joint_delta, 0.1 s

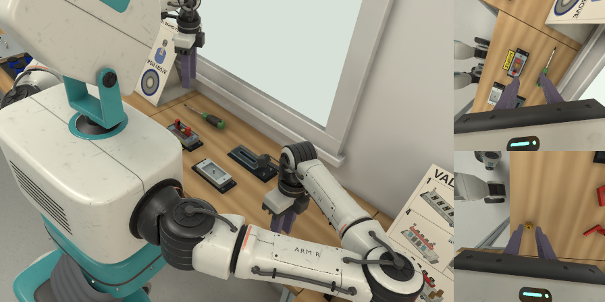R joints 88 67 -91 128 -93 88 -19, 350 -267 58, 0 0 -100, 98 -18 0, 32. L joints 110 36 -101 74 -75 96 -26, 545 241 202, 0 0 -100, 89 45 0, 52. Torso joints 310. Base. Camera -213 -504 844, 60 45 -66, 64 -77 6

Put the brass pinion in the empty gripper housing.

R490507493501488490529500 L497508470499504471764500 B500500500
